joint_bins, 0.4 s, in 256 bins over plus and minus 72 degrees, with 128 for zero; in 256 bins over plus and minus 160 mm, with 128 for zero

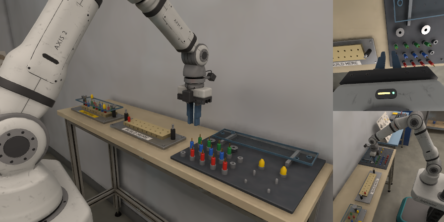R joints -4 28 103 0 50 -4, 585 41 100, 0 0 -100, 15 -99 0, 18. Torso joints 506. Base. Camera 48 -515 373, 58 76 -29, 80 -61 -1

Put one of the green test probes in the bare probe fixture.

133 131 128 128 125 123 41 128 128 128 128
